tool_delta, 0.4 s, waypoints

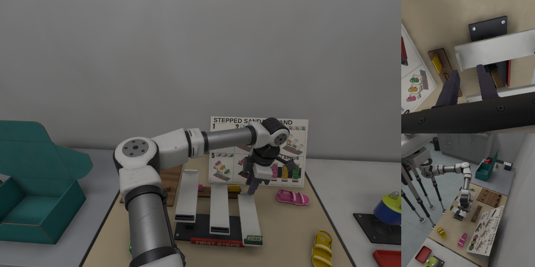R 170 512 442, -14 99 -1, -5 -2 -100, 30. Base. Camera 672, 0 56 83, 100 0 0

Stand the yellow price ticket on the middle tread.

R510432544501491499500
